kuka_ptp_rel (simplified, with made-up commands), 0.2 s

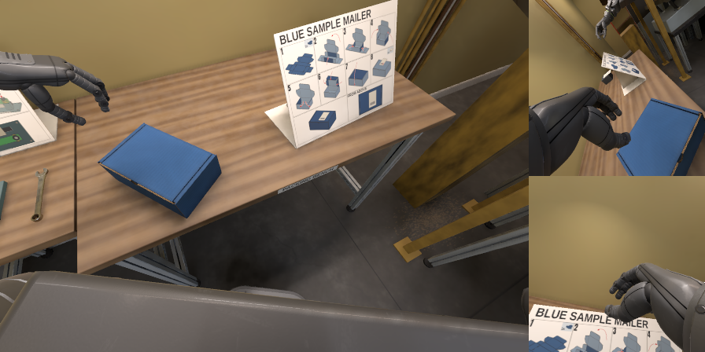R joints 98 42 -81 65 124 -37 -3, 702 -160 363, 24 67 -70, 84 22 50, 18, tips 12 24 105, 20 55 106, 5 54 105, -8 33 55, -18 32 50. L joints 117 101 -92 124 115 -68 -20, 379 332 261, 13 -12 -98, -69 70 -18, 30, tips 13 -18 104, 17 -61 105, 3 -61 105, -11 -61 102, -23 -63 92. Torso joints 735. Base. Head 6 57. Camera 121 8 511, 54 5 -84, 10 -99 0

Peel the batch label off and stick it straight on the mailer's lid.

R: PTP_REL {A1 0.04, A2 0.02, A3 -0.04, A4 0.09, A5 -0.05, A6 0.04, A7 0.09}
L: PTP_REL {A1 0.01, A2 0.06, A3 0.00, A4 0.00, A5 0.03, A6 -0.02, A7 -0.06}
L: GRIP(30.6)
SET_base({forward 32.0, left -56.1, turn_left 2.17})
